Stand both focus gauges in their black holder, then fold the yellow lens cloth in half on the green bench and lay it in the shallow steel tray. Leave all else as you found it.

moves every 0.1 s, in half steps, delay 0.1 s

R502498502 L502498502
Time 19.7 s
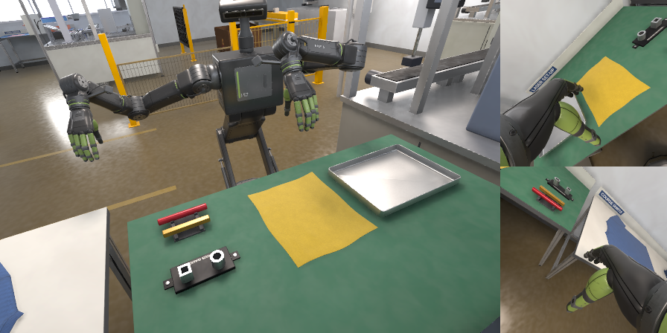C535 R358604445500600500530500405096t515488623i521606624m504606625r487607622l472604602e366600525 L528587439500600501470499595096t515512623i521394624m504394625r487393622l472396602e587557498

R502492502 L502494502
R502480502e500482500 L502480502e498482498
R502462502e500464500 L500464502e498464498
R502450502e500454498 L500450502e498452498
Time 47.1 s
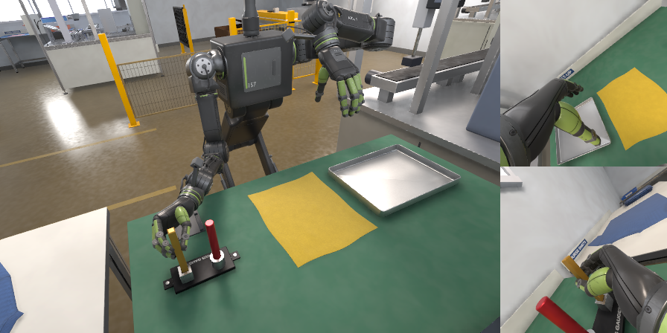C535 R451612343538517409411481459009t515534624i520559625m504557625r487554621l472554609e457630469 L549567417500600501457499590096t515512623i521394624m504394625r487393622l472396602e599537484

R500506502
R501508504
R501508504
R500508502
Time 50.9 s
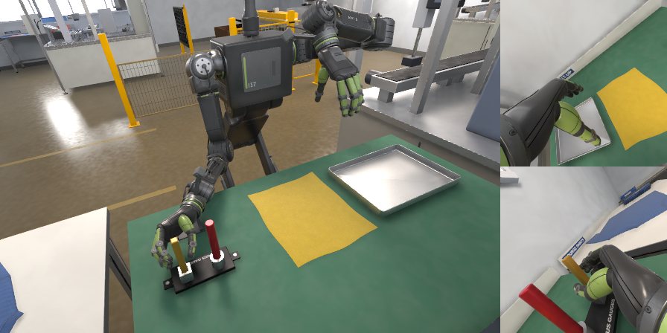C535 R451619343538517409411481459032t515524624i521570625m504571626r487571622l472573610e461630470 L549567417500600501457499590096t515512623i521394624m504394625r487393622l472396602e599537484

R489486522t500496500i500504500m500504500r500504500l500504500 L499512508t500495501i500505501m500506500r500506500l500504502
R483476545 L498526512500502500500t500489501i500512501m500512500r500512500l500509505
R484470565501494508500 L496536515500504500500t500488501i500514501m500512500r500512500
R495472576504486516500 L495542517498504500500t500487500i500511500m500512500r500512500l501506503
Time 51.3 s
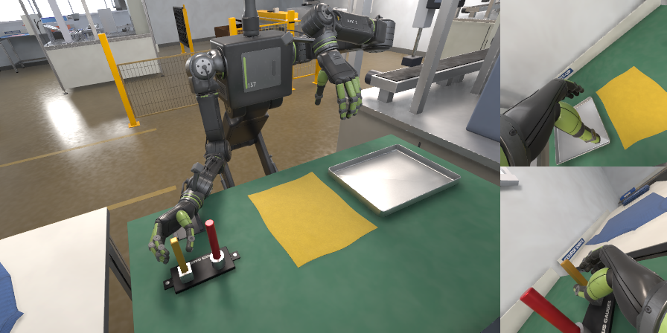C535 R449617347538517409411481459037t515521624i521573625m504574626r487574622l472576610e457631474 L549570418500600501457499591091t515506624i521401626m504400625r488400622l472400605e599539484

R517484572510476527500 L493552521498504500500t500488500i500511500m500512500r500512500l501509503
R538496565516466536500e356486540 L493556521500504500500t500488500i500511500m500512500r500512500l500510502
R548504559517460542500e349468521 L493560521500504500500t500488500i500511500m500512500r500512500l500512501
R552506559517460542500e358452508 L493562521500504500500t500498500i500501500m500501500r500506500
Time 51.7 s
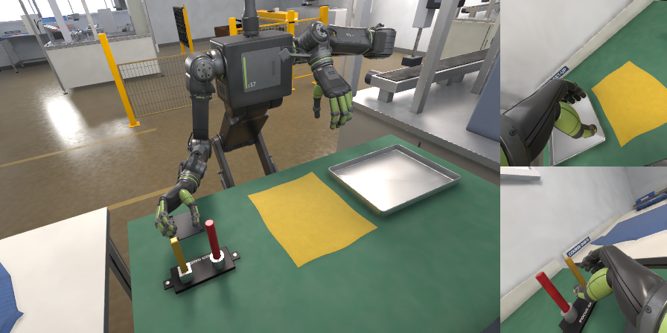C535 R452614362548531418424469444040t515520624i521574625m504574626r487575622l472576610e434633486 L547581422500600501460499592059t515491624i521417626m504416625r488416622l473412609e602545485

R552504559517460542500 L495562523500504500500t500488498i500505499m500503499r500505500l500507500
R552502559517460542500 L495562523498506500500t500497500i500504500m500505500r500503500
R554502559517460544500 L493564523498506500500t500497500i500505500m500505500l500503500
R553502557517462544500 L493562523500504500500t500499500i500501500m500500501e507530505
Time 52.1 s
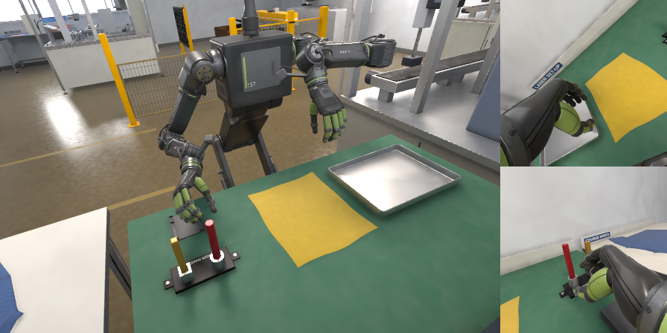C535 R463616375555557439455458421040t515520624i521574625m504575626r487575622l472576610e406621485 L545595427500600500464500593042t515480624i521424625m504422625r488424622l472422609e604553486

R553504557517462542500 L493564523500504500500t501486498i500507499m500502499e505530505
R554504559517460542500 L493562523498504500500t500501500i500501500m500501500e503532506
R556502558517460542500 L493562523498506500500t500504501i500499500
R556502558519462542500 L495562521
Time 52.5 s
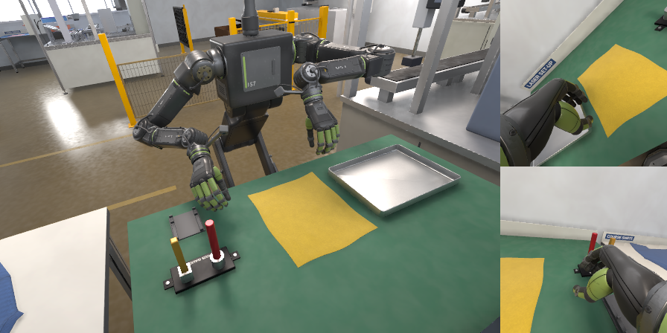C535 R474619388547580462494460408040t515520624i521574625m504575626r487575622l472576610e392604473 L544609431500600500467500594032t516474623i521429625m504425625r488425622l472423609e606560488

R556502558517462542500 L497558519500504500500
R556504558517460542500 L497556517
R558506558517460542500 L498552514500502500500
R558510558516462540500 L498548510e498522502
